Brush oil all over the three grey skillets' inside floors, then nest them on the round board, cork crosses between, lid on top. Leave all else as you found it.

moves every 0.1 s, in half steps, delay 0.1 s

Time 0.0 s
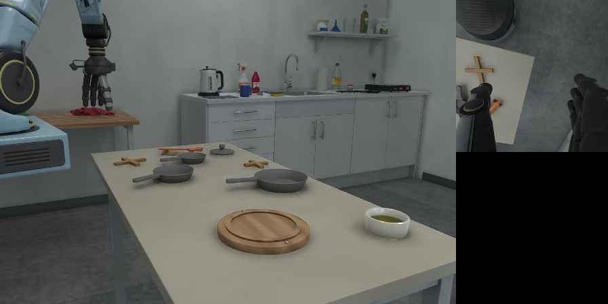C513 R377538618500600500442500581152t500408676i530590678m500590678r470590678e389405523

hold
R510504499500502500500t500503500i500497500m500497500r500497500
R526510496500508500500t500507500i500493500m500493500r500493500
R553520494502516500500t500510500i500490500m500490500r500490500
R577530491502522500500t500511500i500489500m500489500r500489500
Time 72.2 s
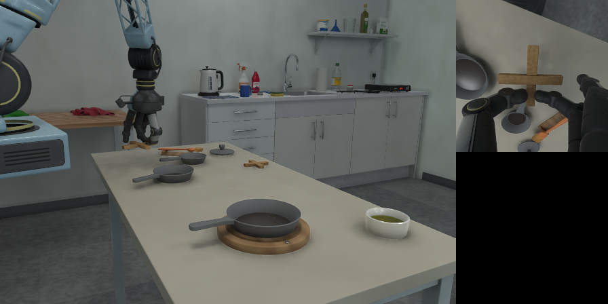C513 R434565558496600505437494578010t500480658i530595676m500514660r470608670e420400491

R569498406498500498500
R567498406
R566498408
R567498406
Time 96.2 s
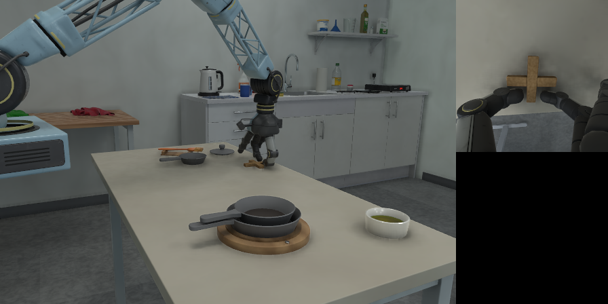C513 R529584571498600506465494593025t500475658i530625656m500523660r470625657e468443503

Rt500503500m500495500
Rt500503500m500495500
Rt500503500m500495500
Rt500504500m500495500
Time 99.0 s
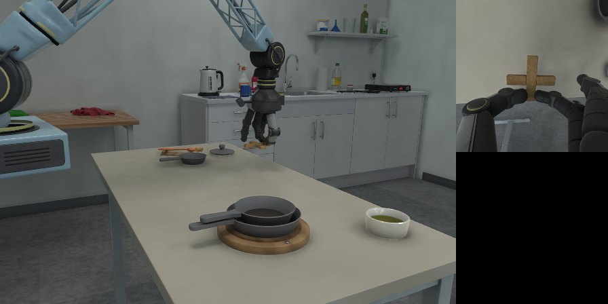C513 R528563550499600506465494593010t500480658i530595676m500514661r470595676e458423484

R494496385498500498500
R494496387498500498500
R496498385
R496498385498500500500
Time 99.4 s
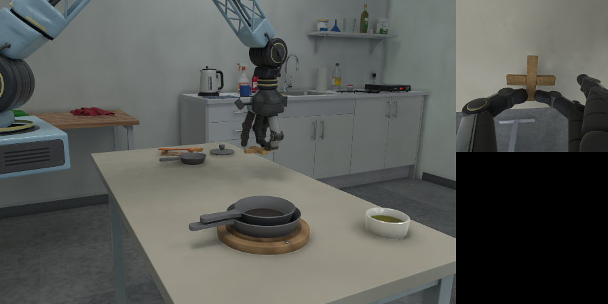C513 R527562526501600505464495593010t500480658i530595676m500514661r470595676e454417472

R494498385498500498500
R494496387
R494496387498500498500
R496496385
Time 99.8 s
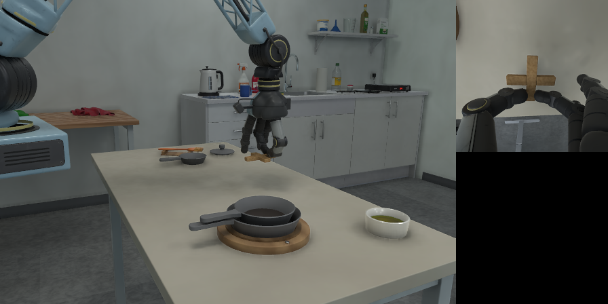C513 R525562503502600505464496593010t500480658i530595676m500514661r470595676e449412460

R494498387498500498500
R494498385
R494496387498500498500
R494496385
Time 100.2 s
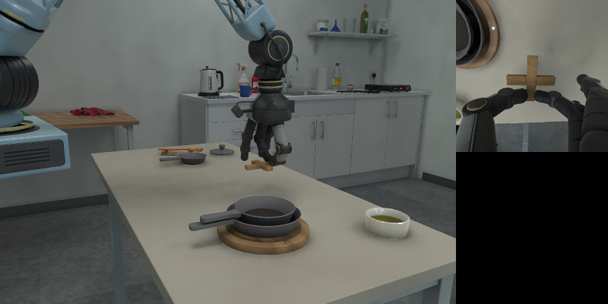C513 R524561479504600504464497593010t500480658i530595676m500514661r470595676e444409449

R494496387498500498500
R494498387
R494500389496502498500
R495506395
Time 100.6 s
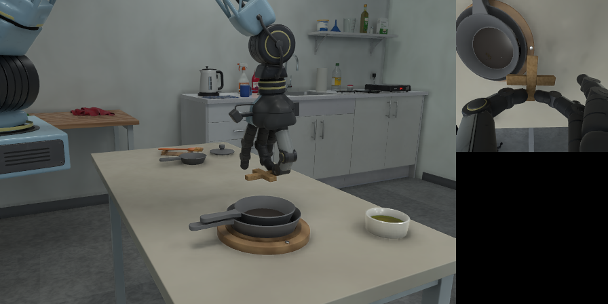C513 R523561456505600504464498593010t500480658i530595676m500514661r470595676e440408439

R496514406
R497530428
R499546458
R499548486
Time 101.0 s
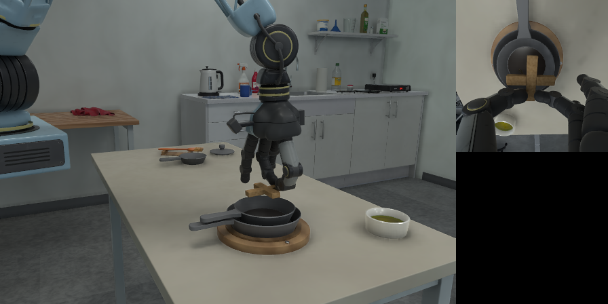C513 R522565438506600503465499594010t500480658i530595676m500514661r470595676e442411431

R500542498
R500528500
R500518502500500498500
R500508500
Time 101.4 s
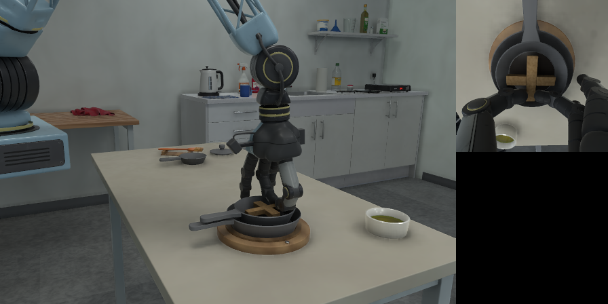C513 R522573437506600503465500594010t500480658i530595676m500514661r470595676e446414430

Rm500491494r500499500
R500502500
hold
hold
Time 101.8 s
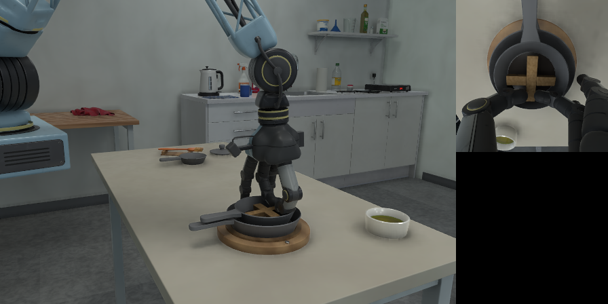C513 R522573437507600503465500594010t500480658i530595676m500514660r470594676e446414431

Rt500503499m500495498
Rt500500499m500500501
Rt500499500m500501500
hold
